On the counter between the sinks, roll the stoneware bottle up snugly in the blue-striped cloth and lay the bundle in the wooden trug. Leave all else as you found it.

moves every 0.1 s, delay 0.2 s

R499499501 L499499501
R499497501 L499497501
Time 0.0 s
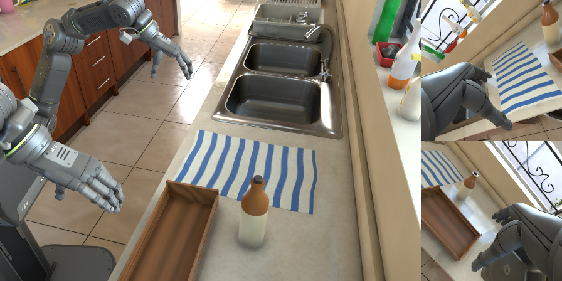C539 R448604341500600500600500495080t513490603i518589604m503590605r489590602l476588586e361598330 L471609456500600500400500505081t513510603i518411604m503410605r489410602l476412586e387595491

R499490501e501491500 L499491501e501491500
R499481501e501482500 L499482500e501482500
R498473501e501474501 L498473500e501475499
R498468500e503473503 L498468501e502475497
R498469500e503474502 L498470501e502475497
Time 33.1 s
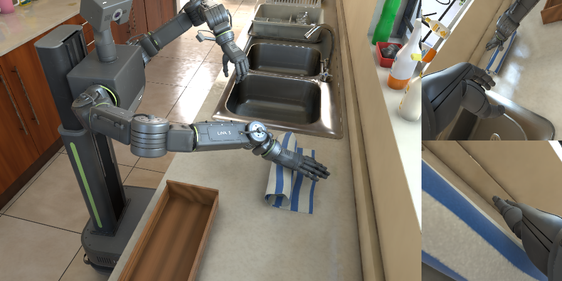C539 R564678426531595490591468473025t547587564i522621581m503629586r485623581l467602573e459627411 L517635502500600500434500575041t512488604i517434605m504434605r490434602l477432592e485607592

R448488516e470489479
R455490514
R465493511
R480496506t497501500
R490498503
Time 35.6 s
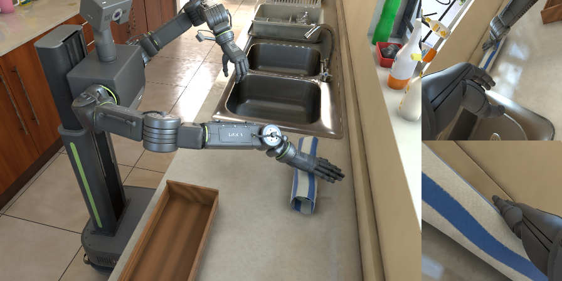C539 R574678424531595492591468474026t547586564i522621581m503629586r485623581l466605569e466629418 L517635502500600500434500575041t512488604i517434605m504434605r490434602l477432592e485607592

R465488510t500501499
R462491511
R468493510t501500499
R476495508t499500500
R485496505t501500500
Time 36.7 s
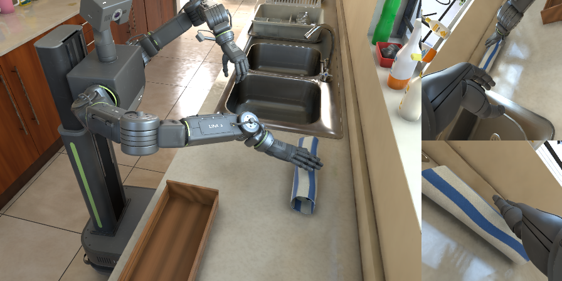C539 R558672428531595491591468474025t547587563i522621581m503629586r485623581l466605569e454622408 L517634502500600500434500575041t512488604i517434605m504434605r490434602l477432592e485607592

R498522501499501500500t499500500
R504520499e508508505
R514512496e514506511
R532505491t499501500e523507522
R546505487t498501500i500499501l500499501e533513533
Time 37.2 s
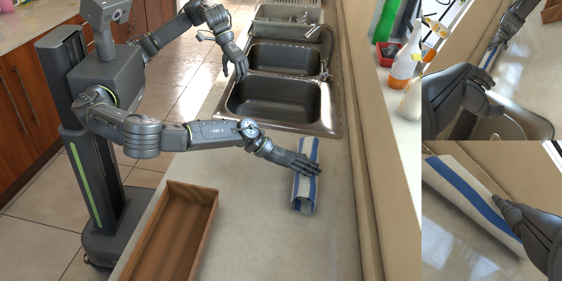C539 R559677428531595490591467473026t548586562i522622580m503629586r485624580l466605569e456625408 L516634502500600500434500575041t512488604i517434605m504434605r490434602l477432592e485607592

R549505486l501499501
R541504488500500500500t498499503
R527503492l501499501
R515501495t499498504
R508494497t500498504l500499501
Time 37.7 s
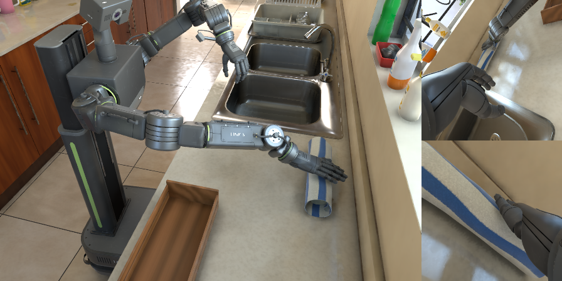C539 R577678423531595491591468473023t546589560i522621581m503629586r485623580l467604570e467630420 L517635502500600500434500575041t512488604i517434605m504434605r490434602l477432592e485607592

R504484499
R502472501
R499463504t500500499
R498458506t500501498
R497459506e500482507
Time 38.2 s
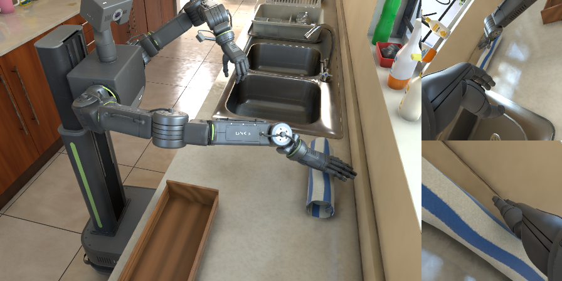C539 R580673422531595491591468473025t546586564i522621581m503629586r485623580l467603571e470631424 L517635502500600500434500575041t512488604i517434605m504434605r490434602l477432592e485607592

R498465505
R498474504
R498485502
hold
R498497501
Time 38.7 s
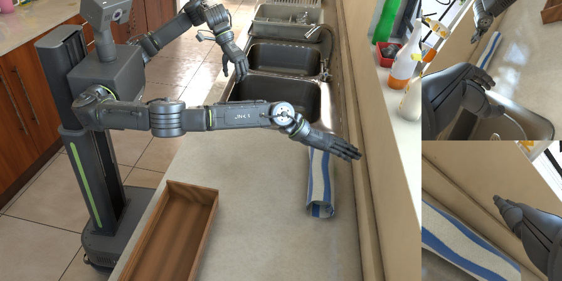C539 R580658424531595491591468473025t546587562i522621581m503629586r485623580l467603571e470624426 L517634502500600500434500575041t512488604i517434605m504434605r490434602l477432592e485607592

hold
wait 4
R497499500
hold
hold
hold
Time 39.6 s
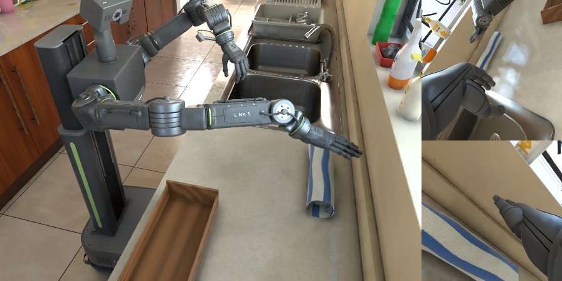C539 R580657424531595491591468473025t546587562i522621581m503629586r485623580l467603571e469623426 L517634502500600500434500575041t512488604i517434605m504434605r490434602l477432592e485607592

hold
Rt509493504i499496505m500498502
Rt519472518i498487513m500489510r501494506l500499502
Rt513447533i496477519m500479516r502487513l502496505
Rt485427538i497477516m500468516r503476518l506491510
Rt451425527i497480512m500471511r503479514l508490510
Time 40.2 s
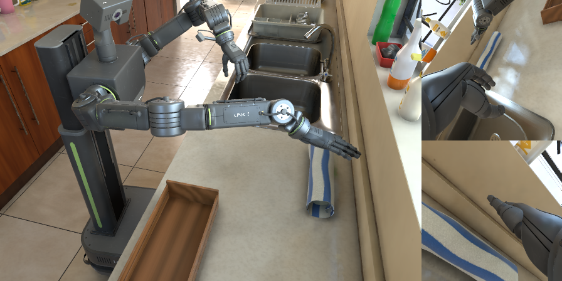C539 R580657424531595491591468473031t560575571i521614589m503623591r486620584l467603572e469623426 L517634502500600500434500575041t512488604i517434605m504434605r490434602l477432592e485607592

Rt453449512r502480509l507489509
Rt469471500r501488504
Ri500498501r501493502l502495504
Rt495495499m500499500
R499500501
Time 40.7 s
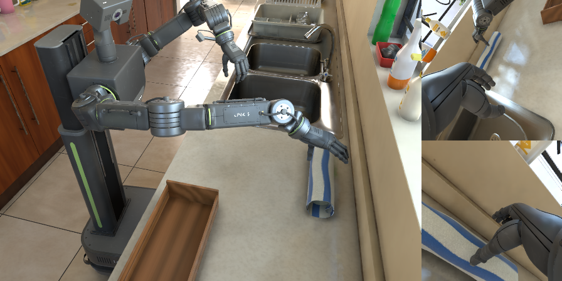C539 R580657424531595491591468473080t516492604i517590604m503590605r489592601l475589585e469623426 L517634502500600500434500575041t512488604i517434605m504434605r490434602l477432592e485607592

R500509501
R501522501500501500500
R502533500
R504538499
R504536499
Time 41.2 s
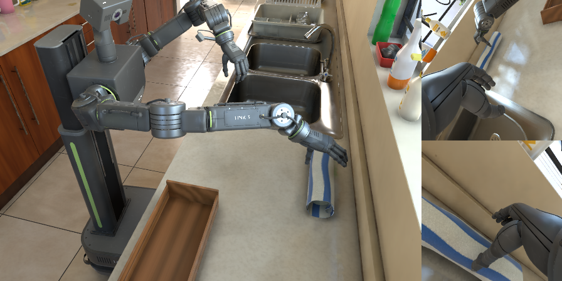C539 R580661424531595491591468473080t513489603i518589604m503590605r490590602l476588586e470624426 L516634502500600500434500575041t512488604i517434605m504434605r490434602l477432592e485607592

R503532499
R501521500
hold
hold
hold
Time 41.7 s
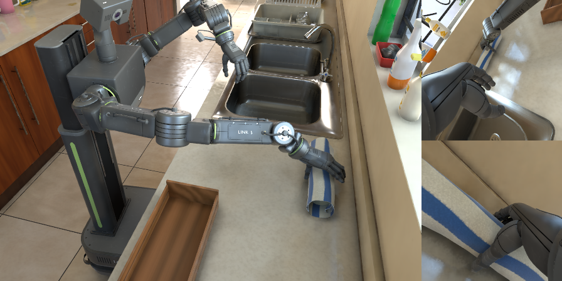C539 R582675423531595490591468472080t512489603i518589604m503590605r490590602l476588586e472632427 L517634502500600500434500575041t512488604i517434605m504434605r490434602l477432592e485607592

Rt500507502i500496501m500498500r500498500l500499501
Rt500512502i500490501m500493500r500492500l500495503
Rt500516501i500486501m500488500r500488500l501491504
Rt500514500i500488500m500488500r500488500l501491504
Rt500510500i500496500m500488500r500488500l501491503
Rt500500501i500499500m500495500r500495500l500493502
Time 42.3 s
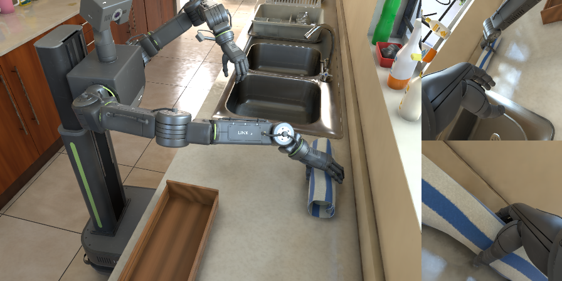C539 R582675423531595490591468472071t513498605i518580605m503583605r490583602l476583588e472633427 L516634502500600500434500575041t512488604i517434605m504434605r490434602l477432592e485607592

Rm500495500r500495500
Rt499501500m500495500r500495500
Rt500505501i500498501m500499500r500495500
Rt500525500i500488500m500495499l500497501
Rt502543495i500479498m500490498r500496500
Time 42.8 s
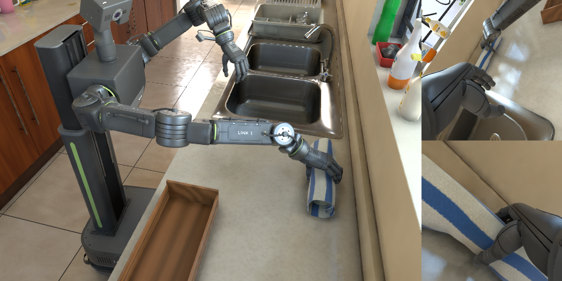C539 R582675423531595490591468473066t513497604i518577605m503575605r490575602l477575591e472633427 L517634502500600500434500575041t512488604i517434605m504434605r490434602l477432592e485607592

Rt503551490i499474497m500487498r500493500
Rt503550489i499474497m501486498l500496501
R496490499
R492477497e495486495
R486461493l501496501e488476488
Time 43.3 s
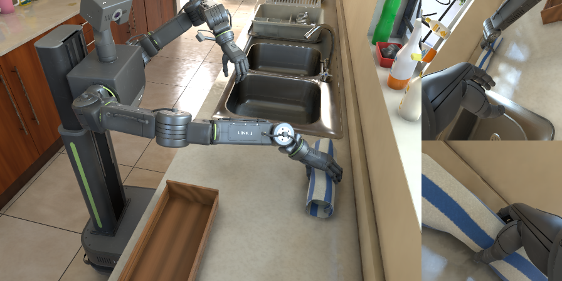C539 R582675423531595490591468473062t514500605i517575605m503575605r489575602l476575591e472633427 L517634502500600500434500575041t512488604i517434605m504434605r490434602l477432592e485607592

R478449490t500549488i500473496l501496501
R466451484t500549488m501485497
R456460477500499500500
R448474471i500472496
R444483467500498500500m501484497e450490456
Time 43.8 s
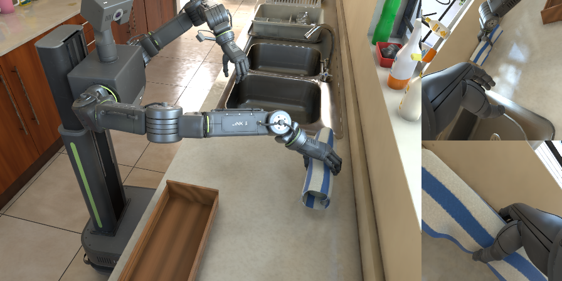C539 R576661419531595490590467472062t517501604i517575605m503575605r489575602l476574591e466623420 L517634502500600500434500575041t512488604i517434605m504434605r490434602l477432592e485607592

R441489466e447496458
R440490466501498501500e445502462
R439491467e444507466
R440491467500498501500e444513470
R440491466e444518474
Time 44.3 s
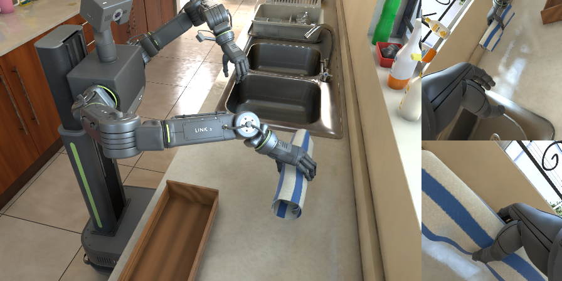C539 R552654404532594491591467474062t517501604i517575605m503575605r489574602l476574592e442619400 L517634502500600500434500575041t512488604i517434605m504434605r490434602l477432592e485607592

R441492466500498500500t500550487e445523478
R440492466
R440492466500498501500
R440493466
R441494466
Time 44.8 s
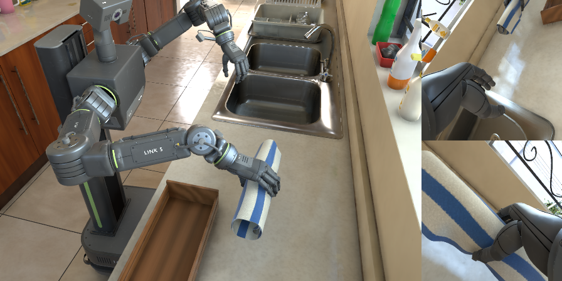C539 R526652389532594492591467476061t518501604i517575605m503575605r489574602l476574592e416628389 L517634502500600500434500575041t512488604i517434605m504434605r490434602l477432592e485607592

R441497466500499501500
R441499466
R441501466500499500500i500471496e467540506
R443503468500499500500e472538508
R452503473
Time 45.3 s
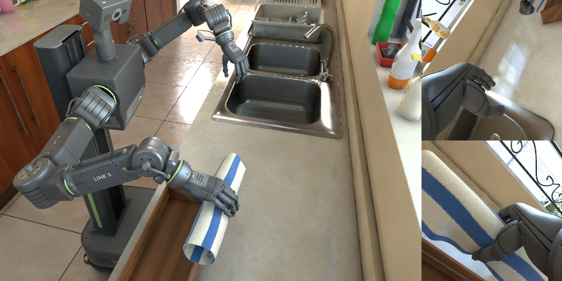C539 R501651373532594492592467478061t518501604i517575605m503575605r489574602l476574592e396645387 L517634502500600500434500575041t512488604i517434605m504434605r490434602l477432592e485607592

R463502480500499501500
R477500488
hold
R496497500
hold
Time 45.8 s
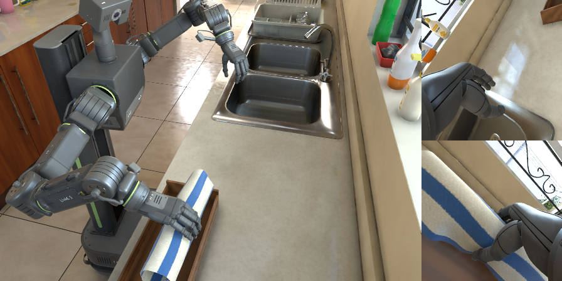C539 R481653362532594493592467479061t518501604i517575605m503575605r489574602l476574592e386657390 L516634502500600500434500575041t512488604i517434605m504434605r490434602l477432592e485607592

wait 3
R499496503
hold
hold
R499496502
hold
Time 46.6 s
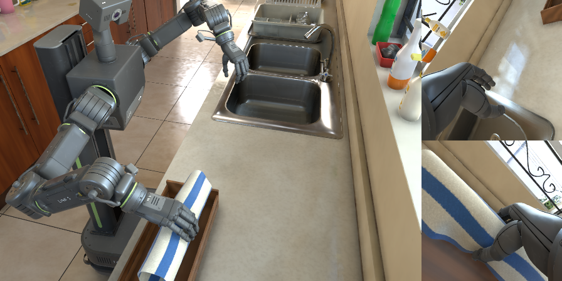C539 R481653361531595493592468479061t518501604i517575605m503575605r489574602l476574592e385658390 L517634502500600500434500575041t512488604i517434605m504434605r490434602l477432592e485607592

hold
R497508502
R495521502
R493532503e488519508
R491535503
R488532504
R486527505
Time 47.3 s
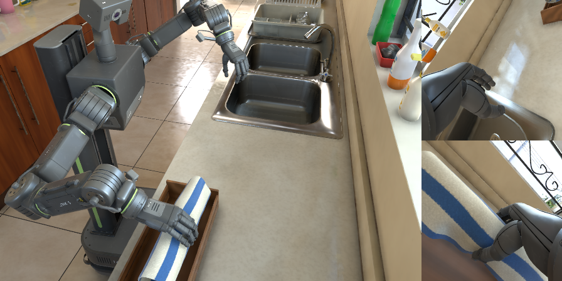C539 R480660361531595493592468479062t518501604i517575605m503575605r489574602l476574592e383661392 L517634502500600500434500575041t512488604i517434605m504434605r490434602l477432592e485607592

R484520505
R484514505
R489506504
hold
hold
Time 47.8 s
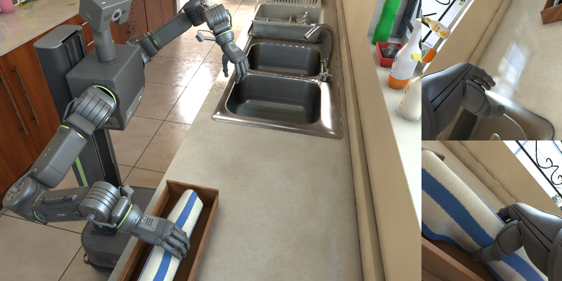C539 R474673363532595493592468479062t518501604i517575605m503575605r489574602l476574592e376669397 L517634502500600500434500575041t512488604i517434605m504434605r490434602l477432592e485607592

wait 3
R499499501t499546490i499475497m500486498r501495500l500498500
Rt497526500i500488501m500495500r500501501l500503499
Rt495502501i500503501m500506500r500508500l500508497
Rt495493500i501508500m501510500r500510500
Rt495492500i500508500m501510500r500510499l501506498
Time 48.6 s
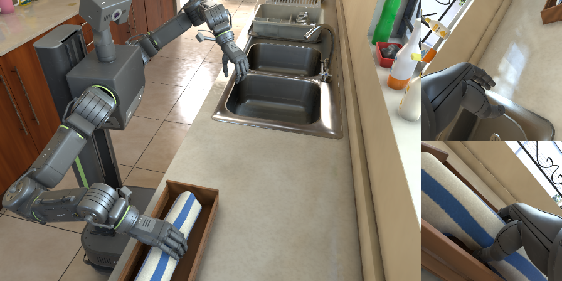C539 R473674363532595493592468479062t518501604i517576605m503575605r489575602l476575591e375669397 L517634502500600500434500575041t512488604i517434605m504434605r490434602l477432592e485607592

Rt497492499i500507499m500506500r500505500l501502499
Rt499498500i500502500r500501500l500502499
Rr500498500
Rt501511502i500495501m500498500r500495500l499498501
Rt501521503i500491502m500495500
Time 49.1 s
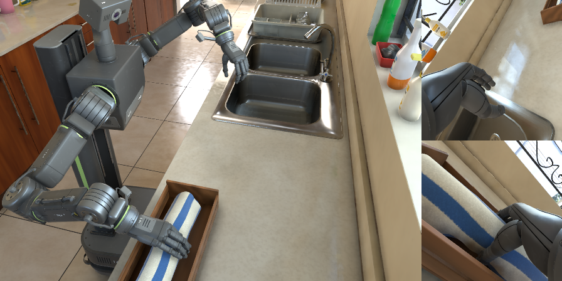C539 R473674363531595493592468479080t512492604i518586605m503586605r489586602l477583588e375669397 L517634502500600500434500575041t512488604i517434605m504434605r490434602l477432592e485607592

R499493501t501524502i500488502m500493500
R499480501t500520502i500490502m500495500r500498500e506497496
R498463501t500514501i500492501m500499500r500498500l500499501e510490492
R497445502t500509501i499495500r500498500e512483489
R494436503t500502500i500501499m500502500r500498500e511471487
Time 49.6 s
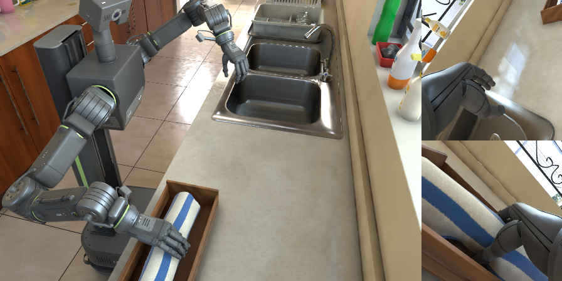C539 R473672363531595493592468479070t512498605i518583606m503579605r489581602l476581589e376669397 L517635502500600500434500575041t512488604i517434605m504434605r490434602l477432592e485607592

R491435504t500485498i500510498m500505500r500505500l500504498e507465488
R491442504t500486498r500506500e505465490
R492454503i500509498e504472493
R495469503e503483496
R497483502
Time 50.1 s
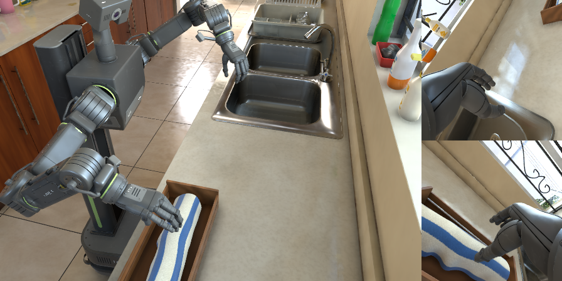C539 R471647364531595493592468479072t512498605i518581607m503584606r489583602l477583588e380657392 L516634502500600500434500575041t512488604i517434605m504434605r490434602l477432592e485607592

hold
hold
hold
hold
hold
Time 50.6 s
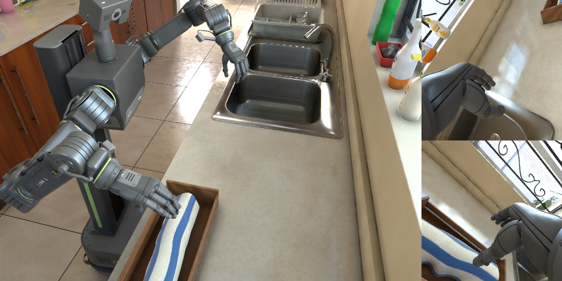C539 R470639364531595493592468479078t512494604i517585606m503585605r489585602l476585588e381652391 L517634502500600500434500575041t512488604i517434605m504434605r490434602l477432592e485607592

hold
R499500501
hold
hold
R499499501
hold
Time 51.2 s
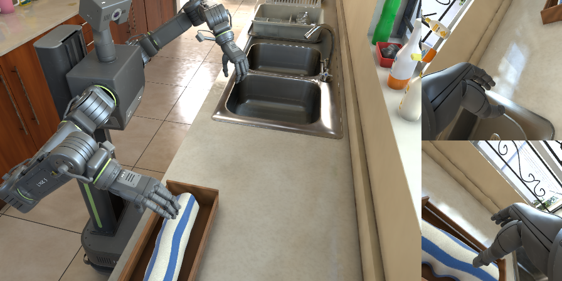C539 R470639364531595493592468479078t512494604i517585606m503585605r489585602l476585588e381653391 L517634502500600500434500575041t512488604i517434605m504434605r490434602l477432592e485607592

hold
hold
hold
hold
hold
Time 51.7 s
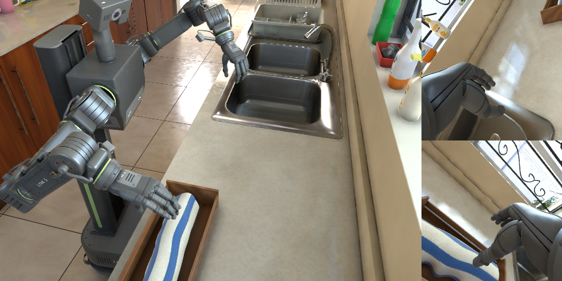C539 R470639364531595493592468479078t512494604i517585606m503585605r489585602l476585588e381653391 L517634502500600500434500575041t512488604i517434605m504434605r490434602l477432592e485607592

hold
hold
hold
hold
hold
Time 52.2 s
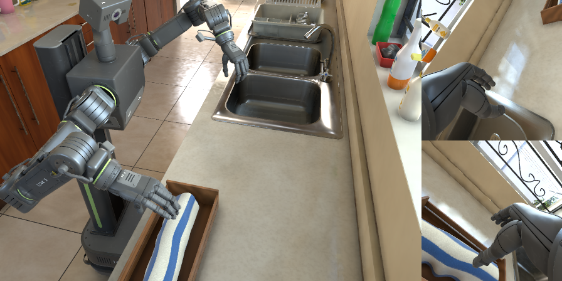C539 R470639364531595493592468479078t512494604i517585606m503585605r489585602l476585588e381653391 L516634502500600500434500575041t512488604i517434605m504434605r490434602l477432592e485607592

done
